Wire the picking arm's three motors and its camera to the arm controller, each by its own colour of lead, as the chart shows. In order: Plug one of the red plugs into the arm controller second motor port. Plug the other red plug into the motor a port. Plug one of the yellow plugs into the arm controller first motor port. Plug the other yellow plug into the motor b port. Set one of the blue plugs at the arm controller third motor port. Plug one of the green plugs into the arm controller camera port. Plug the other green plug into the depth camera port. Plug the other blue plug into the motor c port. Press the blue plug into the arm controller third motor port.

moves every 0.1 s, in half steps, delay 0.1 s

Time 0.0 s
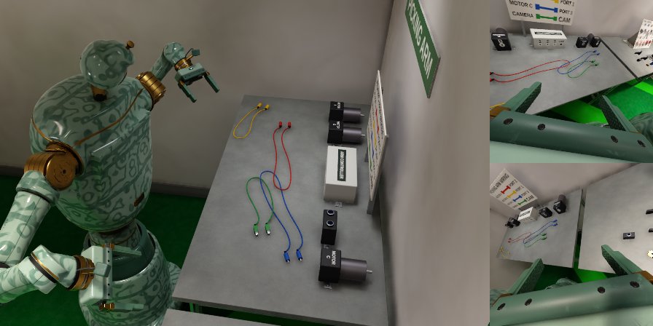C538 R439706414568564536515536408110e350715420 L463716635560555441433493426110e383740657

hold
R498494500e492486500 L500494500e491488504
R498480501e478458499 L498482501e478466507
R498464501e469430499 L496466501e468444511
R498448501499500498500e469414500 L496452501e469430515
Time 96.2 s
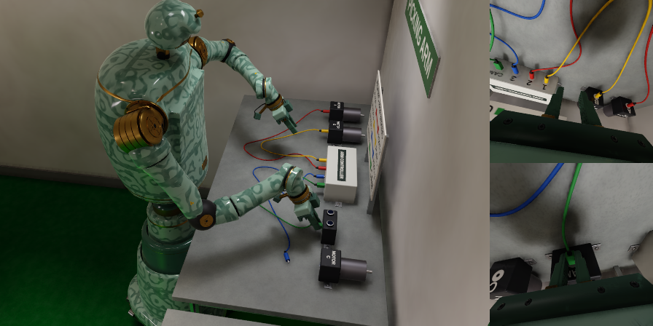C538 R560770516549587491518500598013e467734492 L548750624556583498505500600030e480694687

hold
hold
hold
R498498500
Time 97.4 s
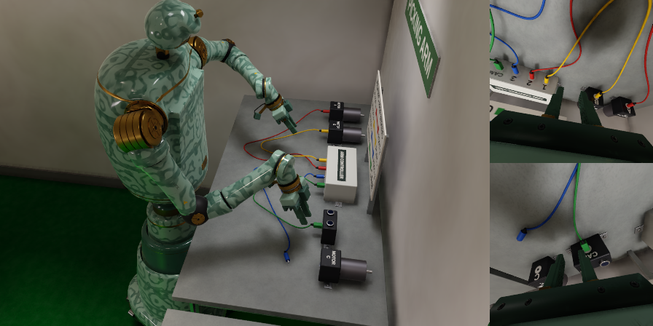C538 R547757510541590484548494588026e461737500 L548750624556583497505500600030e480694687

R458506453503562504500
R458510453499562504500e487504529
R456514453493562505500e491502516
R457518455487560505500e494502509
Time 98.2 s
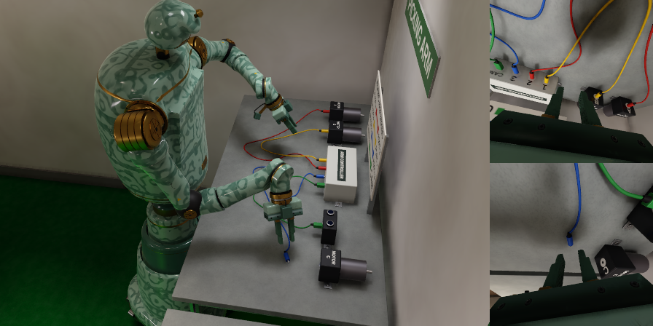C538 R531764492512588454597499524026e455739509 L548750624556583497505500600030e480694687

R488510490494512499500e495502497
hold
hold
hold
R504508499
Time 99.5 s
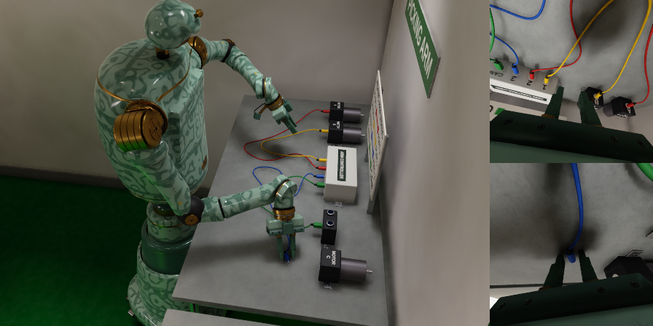C538 R533778489509587451598500518026e456739502 L548750624556583497505500600030e480694687

hold
hold
R498504500
R498500502500502502500
hold
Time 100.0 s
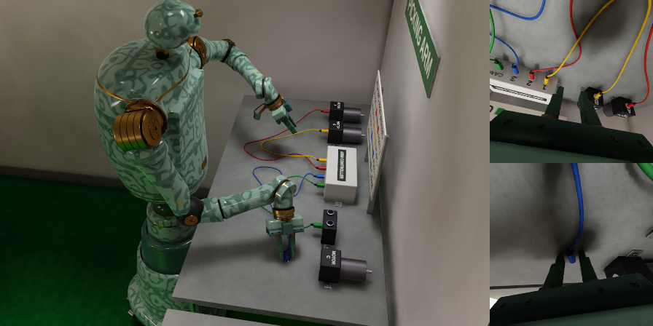C538 R533778489509587451598500518027e456739501 L547750624556583497505500600030e480694687

R500500502500500500473 L500498500
R500500502502500500500
hold
hold
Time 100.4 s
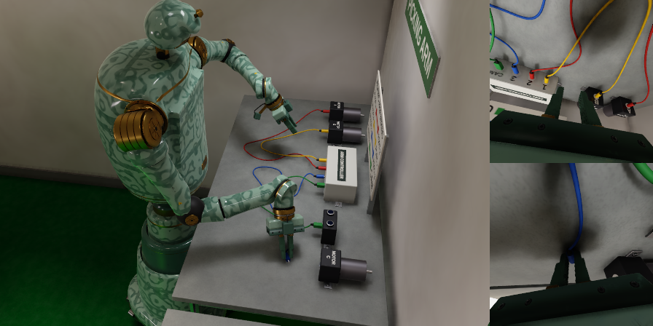C538 R533778489509587451598500517012e456739502 L548750624556583497505500600030e480694687

R498496500
R500482500
R500466500500496500500
R504456501506480501500
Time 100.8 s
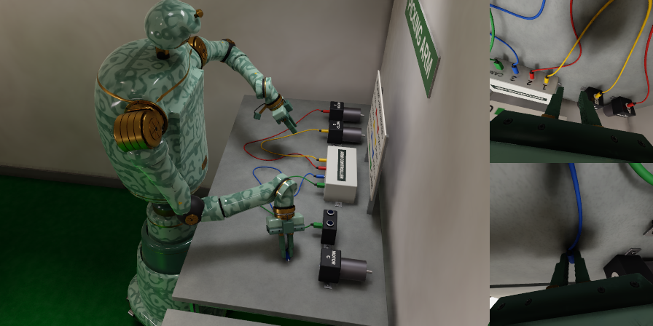C538 R533775489509587451598500518012e456739502 L548750624556583498505500600030e480694687

R511456504514462499500
R515462505518448497500e487504452
R517470505516438497500e485502434
R522474506512434498500e492496426
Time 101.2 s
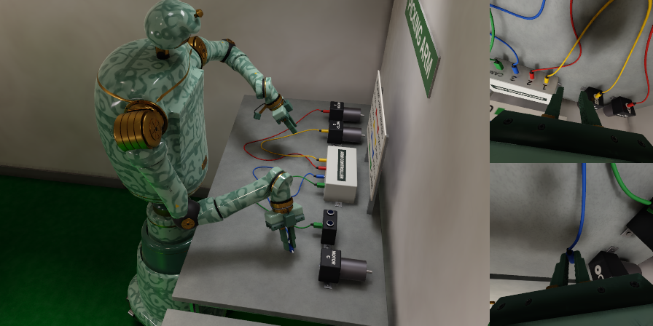C538 R535767491523590464589496546012e454739498 L548750624556583497505500600030e480694687

R528478507506434497500
R532484506499432496500
R534490506493432497500
R536496505491434496500
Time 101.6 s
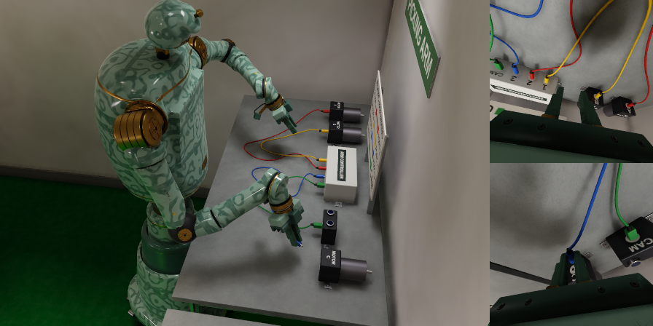C538 R540763492538590479557495582012e453738483 L548750624556583497505500600030e480694687

R536502505491440494500
R529502503495454493500
R521502502497470493500
R513502502499484494500
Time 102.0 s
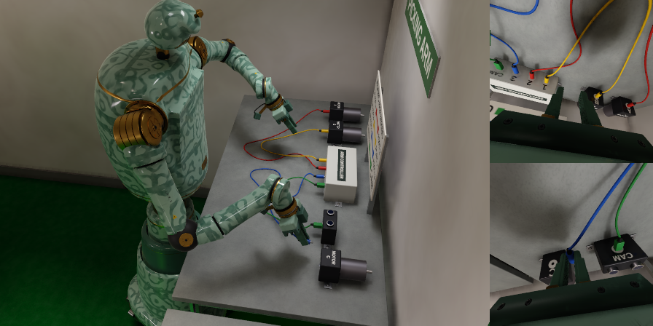C538 R547763493547588490522499597012e455733472 L548750624556583497505500600030e480694687

hold
R500498500500500500500
hold
hold
hold
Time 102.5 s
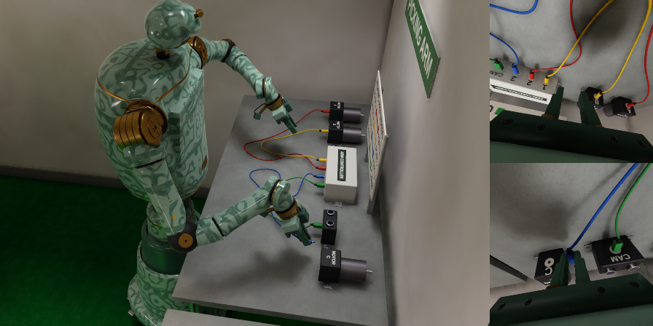C538 R548763493549587491518500598012e455732470 L548750624556583497505500600030e480694687

hold
R498504490
R497510476
R496516458
R495522444
R496524440
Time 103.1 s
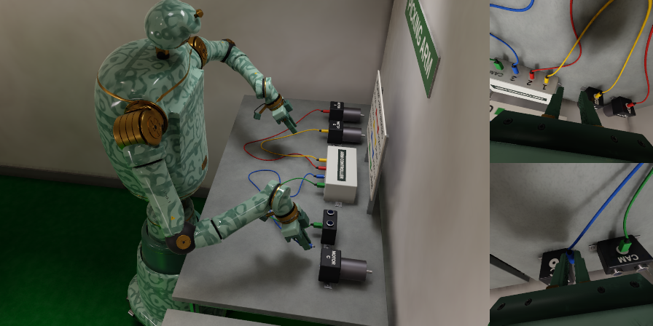C538 R548765489549587491518500598012e454732467 L548750624556583497505500600030e480694687

R500520445
R507512462
R515504481
R519500494
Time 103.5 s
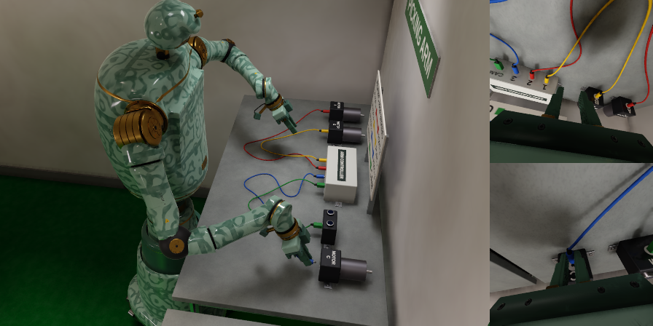C538 R548769478549587491518500598012e451730462 L548750624556583497505500600030e480694687

R518500499
R516498497
R518500497
R522500496
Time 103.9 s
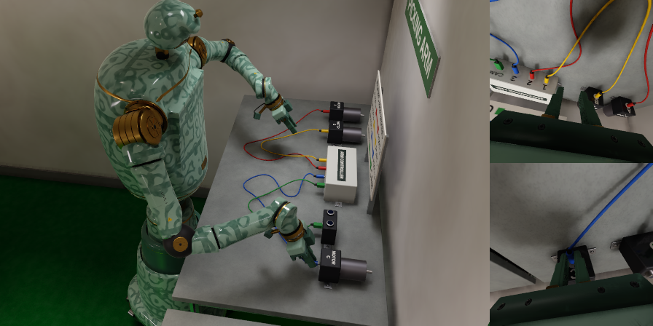C538 R551769477548587491518500598012e454729463 L547749624556583497505500600030e480694687

R524500495
hold
R515500495
hold
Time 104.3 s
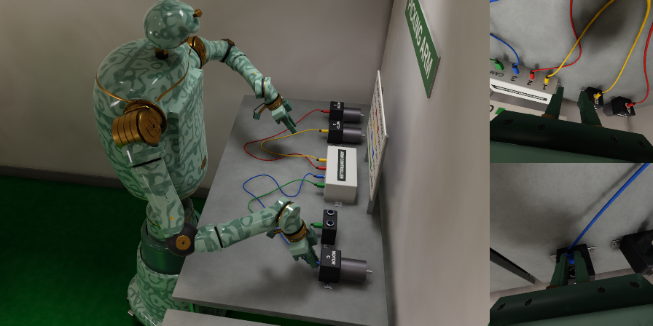C538 R552769477547588492518500598012e456728463 L547749624556583497505500600030e480694687

hold
R512500498
R506500499
R502500500
R498498500
R496498501
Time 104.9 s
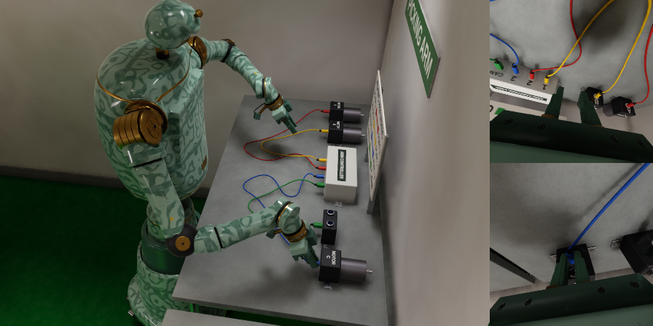C538 R552769477548587491518500598012e455729463 L548750624556583498505500600030e480694687

hold
hold
R498498500500500500515 L502502487
R496496501 L509506472500502500500
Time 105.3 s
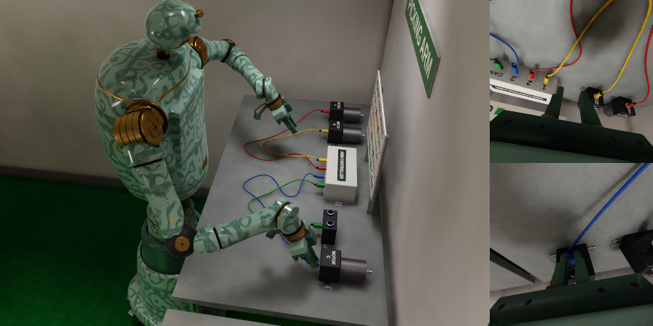C538 R552769477549587491518500598012e455729463 L548750624556583498505500600030e480695687

R490482502e496496491 L519514450500504502500
R482466501e491494483 L527520428501506504500
R460444492498504498500 L532524410501508504500
R437430482498506498500 L534524404501510504500
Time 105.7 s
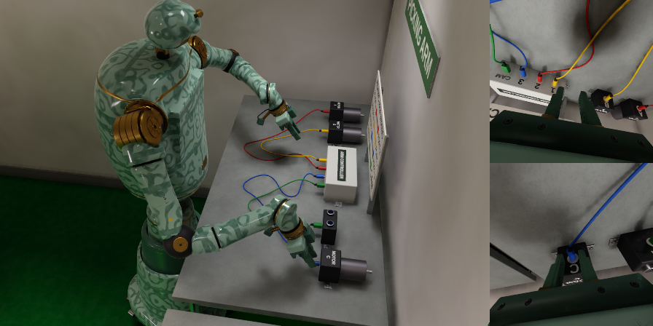C538 R550766477549587491518500598027e454728461 L551753615555584496507500600030e485704679

R416436465499510496500 L534524402501510504500
R403454452499514494503 L534524402499510504500
R399470442498514492500 L533522406499508504500
R403476441497514494500 L531520417500506502500
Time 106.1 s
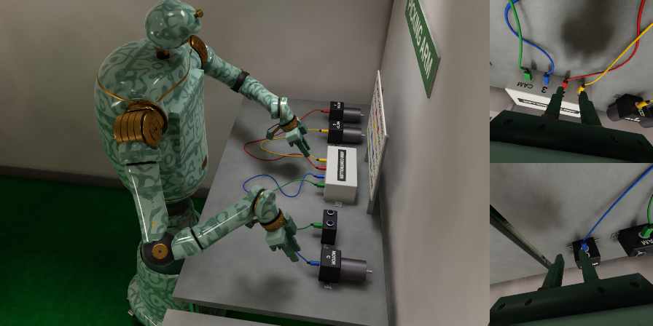C538 R534754471551585487525500597030e440726453 L558758594551586493514500599030e495717661

R424484456497510496500 L523516439500504500500
R452490471 L513510461500504500500
R477494486 L505504483
R491498496500502500500
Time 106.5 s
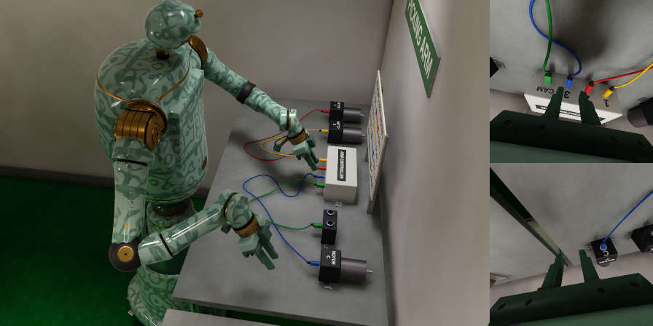C538 R518750461553583482531500595030e422718444 L563762580549587491518500598030e500721647

hold
L500500502
hold
hold
L504510499
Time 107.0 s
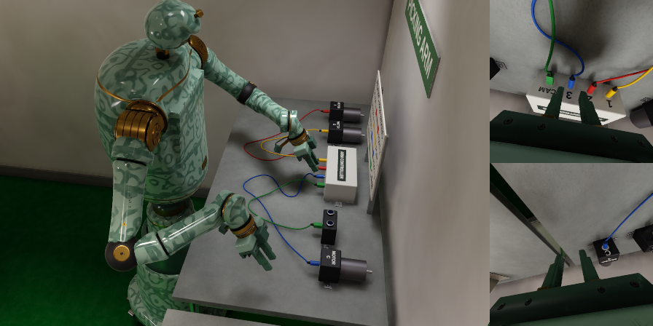C538 R517750461553583482532500595030e422718444 L564762580549586491518500598030e500721647

L510522498
L514536497
L516540499
L512536498
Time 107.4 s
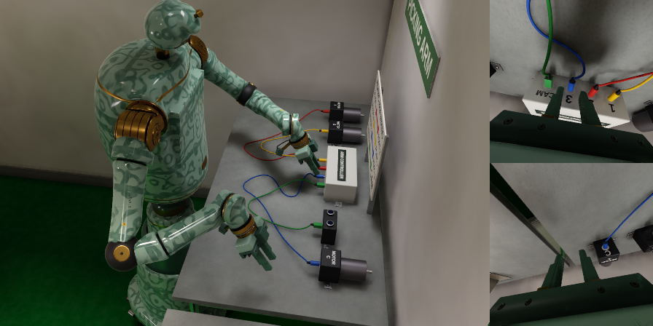C538 R517750461553583482532500595030e422718444 L566768579549587491518500598030e500722645

L508526498
L504514499
hold
hold
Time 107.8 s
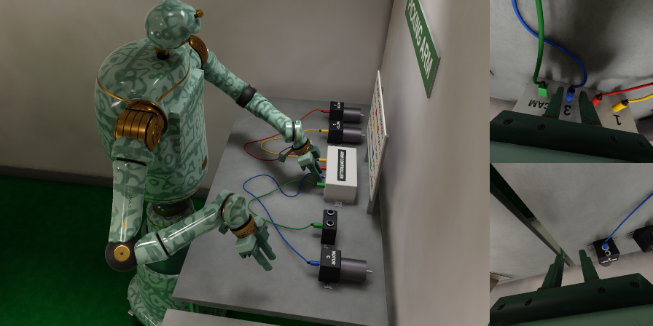C538 R517750461553583482532500595030e422718444 L568772579549586491518500598030e500722644

L498498500500500500470
hold
hold
hold
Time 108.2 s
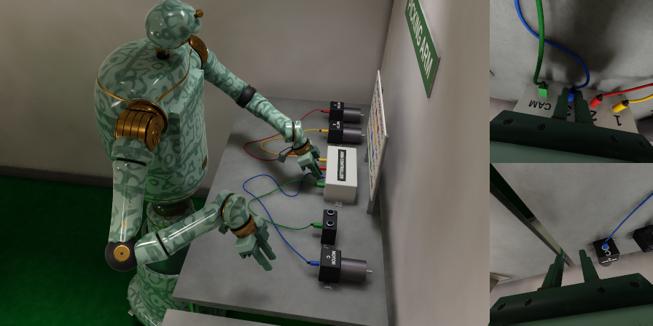C538 R517750461553583482532500595030e422718444 L567772579549587491519500598012e500722644

hold
L504500501
L508500500
L514500499
L518500499500498500500
L520500498
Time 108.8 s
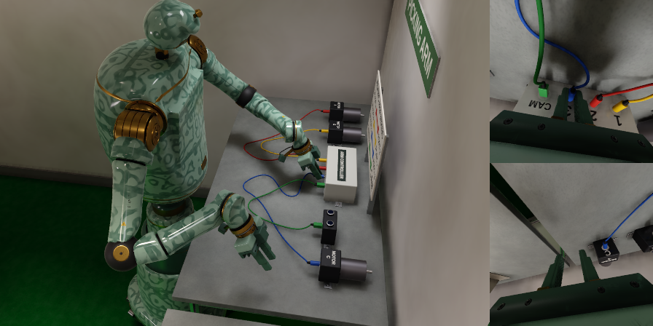C538 R517750461553583482532500595030e422718444 L568772579548587491519500598012e501722644

L522500498
L516500499
hold
hold
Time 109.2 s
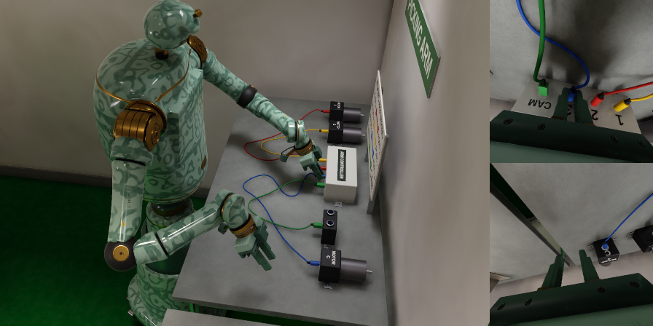C538 R517750461553583482532500595030e422718444 L569772579548588491518500598012e501722643

L510500500
L506500501
L500498500
L496498501
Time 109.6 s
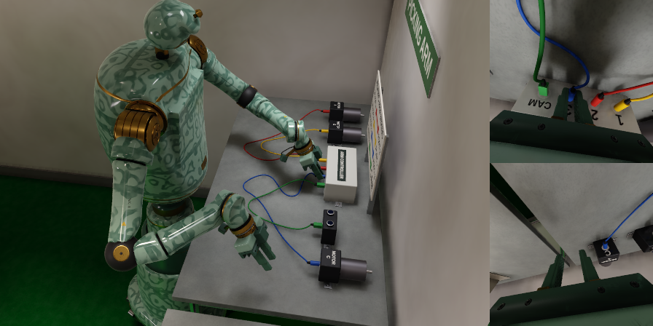C538 R517750461553583482532500595030e422718444 L569772579548587491518500598012e501722643

hold
hold
R498498500 L496498501500500500515
hold
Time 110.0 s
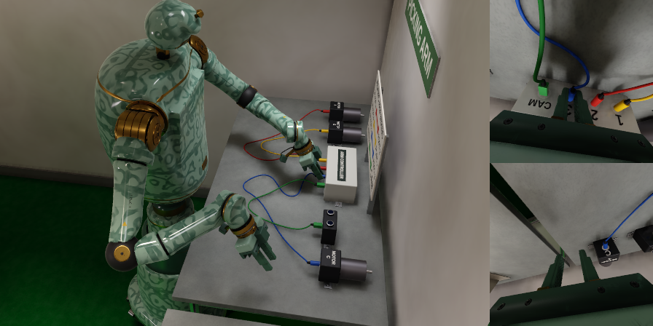C538 R517750461553583482532500595030e422718444 L569772579549587491518500598012e501722643

hold
hold
L498498500
L492484502
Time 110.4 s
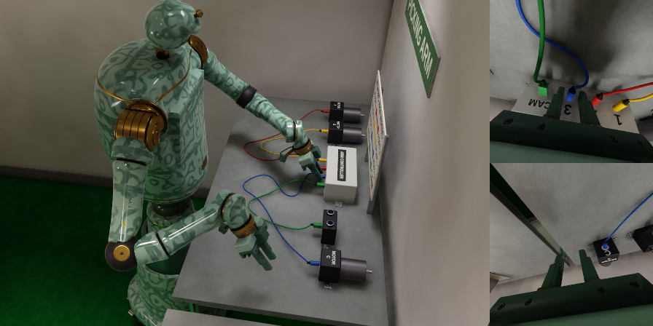C538 R517750461553583482532500595030e422718444 L568772579549587491518500598027e500722644

L483466507e501490518
L468442525500498498500e495484540
L456428547500496498500
L452436577498494498500
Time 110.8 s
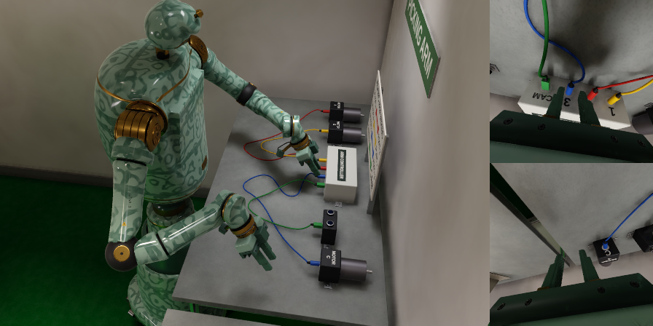C538 R517750461553583482532500595030e422718444 L565765581550586491517500598027e500721648

L456454598498490498503
L459468614499488496500
L460476618501488496500
L461478615501490496500
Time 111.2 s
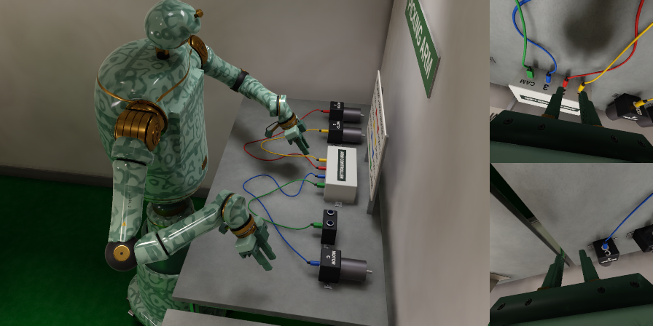C538 R517750461553583482532500595030e422718444 L555755600552585493511501599030e492714667

L466480606501490496500
L473484583
L482490554502496498500
L491494526
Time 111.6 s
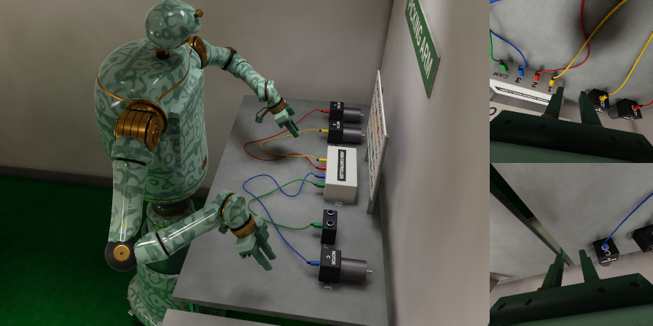C538 R517750461553583482532500595030e422718444 L549751621555583497505500600030e481699685

hold
hold
hold
hold
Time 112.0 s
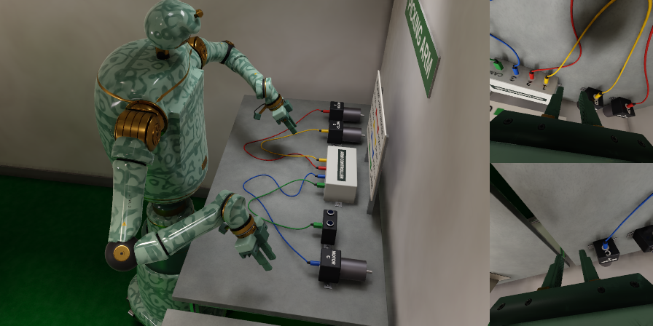C538 R517750461553583482532500595030e422718444 L548750624556583498504500600030e479695687

hold
hold
hold
hold
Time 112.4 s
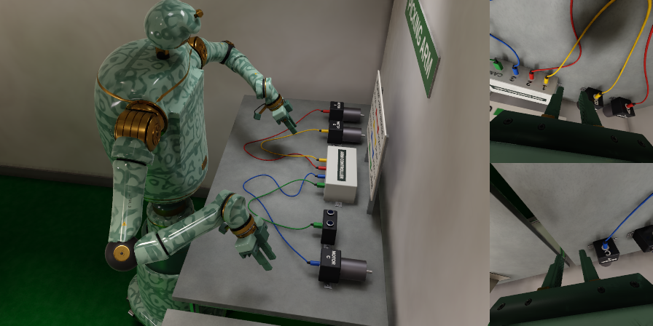C538 R517750461553583482532500595030e422718444 L548750624556583498504500600030e479696687

hold
hold
hold
hold
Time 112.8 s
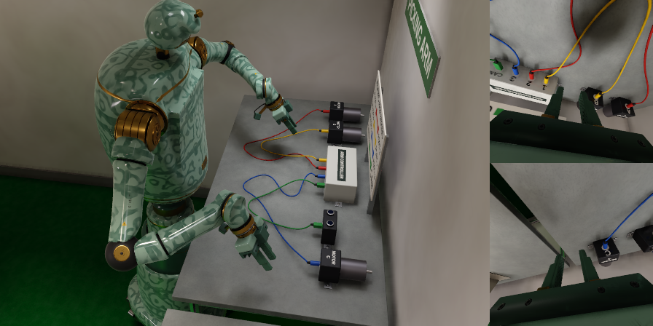C538 R517750461553583482532500595030e422718444 L548750624556583498504500600030e479696687

done
